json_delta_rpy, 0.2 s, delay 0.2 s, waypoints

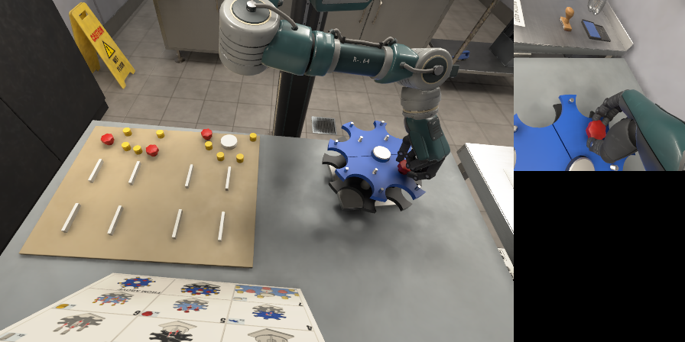R 517 71 154, -8 -3 -100, 92 39 -9, 25, tips 16 26 124, 23 66 125, 4 66 125, -10 42 56, -22 41 51. Base. Camera 808 -357 611, -58 13 -81, 17 98 4

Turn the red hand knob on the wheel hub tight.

{"arm": {"position": {"x": 3.2, "y": -1.8, "z": 0.6}, "rotation": {"roll": -0.1, "pitch": 0.0, "yaw": -50.4}, "grip": 0.11, "thumb": {"thumb_x": 4.2, "thumb_y": 45.0, "thumb_z": -23.0}, "index": {"index_x": -2.9, "index_y": -22.3, "index_z": -8.4}, "middle": {"middle_x": 1.3, "middle_y": -20.8, "middle_z": -9.8}, "ring": {"ring_x": -0.2, "ring_y": 0.2, "ring_z": -0.2}, "little": {"little_x": 0.5, "little_y": -0.2, "little_z": 0.0}}, "base": {"forward": 0.1, "left": -0.1, "turn_left": 0.0}}
